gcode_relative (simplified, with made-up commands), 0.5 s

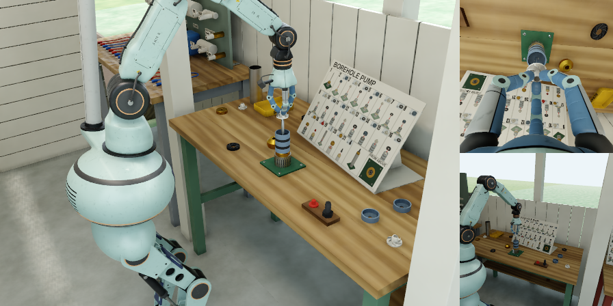R 458 -118 221, 0 0 -100, 43 90 0, 10, tips 0 -13 146, 12 7 146, -11 6 146. Base. Camera -421 -1302 880, 43 76 -49, 86 -52 -6

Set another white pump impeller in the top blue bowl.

G91 G1 X0.8 Y-0.1 Z-64.3 A0.0 B0.0 C0.0 S0.0
